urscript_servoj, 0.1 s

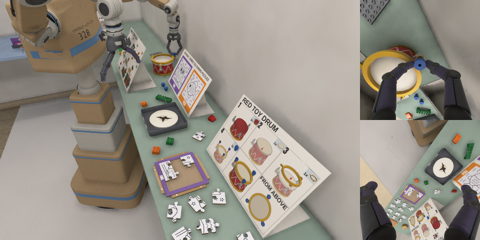R joints 140 38 -123 116 -74 33 101, 343 -289 347, 0 0 -100, 48 88 0, 126, tips 0 -94 132, 0 94 134. L joints 95 43 -125 65 -62 16 -67, 444 453 116, 0 0 -100, 100 -4 0, 19, tips 0 18 145, 0 -18 146. Torso joints 582. Base. Camera 673 -1088 765, -10 77 -63, 99 11 -2
servoj([2.4363, 0.6596, -2.1497, 2.0278, -1.2881, 0.5814, 1.7566]) # right
rq_move(0) # right
set_thumb([0.000, -0.094, 0.132]) # right
set_index([0.000, 0.094, 0.134]) # right
servoj([1.6629, 0.7445, -2.1810, 1.1308, -1.0833, 0.2799, -1.1756]) # left
rq_move(216) # left
set_thumb([0.000, 0.018, 0.145]) # left
set_index([0.000, -0.018, 0.146]) # left
set_torso([0.582])
set_base([0.000, 0.000, 0.0000])

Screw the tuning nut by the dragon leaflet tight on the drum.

servoj([2.4360, 0.6607, -2.1500, 2.0288, -1.2874, 0.5804, 1.7569]) # right
set_index([0.000, 0.094, 0.133]) # right
servoj([1.6621, 0.7425, -2.1808, 1.1276, -1.0857, 0.2827, -1.1746]) # left
rq_move(246) # left
set_thumb([0.000, 0.009, 0.142]) # left
set_index([0.000, -0.005, 0.141]) # left
set_base([0.000, 0.000, -0.0003])
